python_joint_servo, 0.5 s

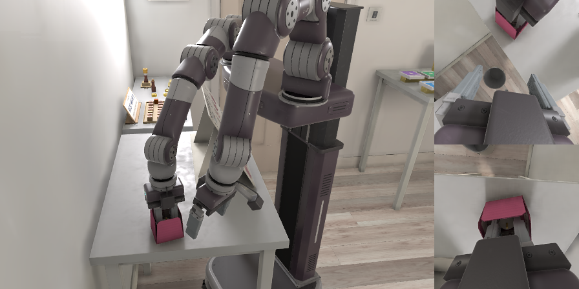R joints -43 84 10 38 0 47 -44, 457 179 35, 0 1 -100, 100 -6 0, 29. L joints 30 24 59 79 44 25 -134, 392 305 117, 14 -26 -95, -89 -46 -1, 94. Torso joints 824. Base. Camera 636 896 663, -37 -80 -47, -91 41 1
right.servo_j([-0.746, 1.471, 0.177, 0.663, 0.007, 0.820, -0.774])
right.gripper.move(0.029)
left.servo_j([0.526, 0.412, 1.035, 1.371, 0.763, 0.443, -2.335])
left.gripper.move(0.094)
torso.move(0.824)
base.move(0.000, 0.000, 0.000)

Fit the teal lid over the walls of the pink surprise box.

right.servo_j([-0.746, 1.398, 0.198, 0.715, 0.007, 0.822, -0.779])
right.gripper.move(0.044)
